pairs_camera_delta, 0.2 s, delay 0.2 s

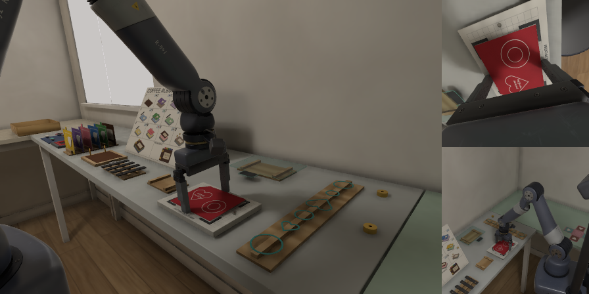R -32 112 590, 9 96 28, -72 26 -65, 108. Base. Camera 284, -6 -97 -25

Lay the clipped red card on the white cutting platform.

position x=+2 y=+4 z=+4 grip=-1 | base forward=+0 left=+0 turn_left=+0.0
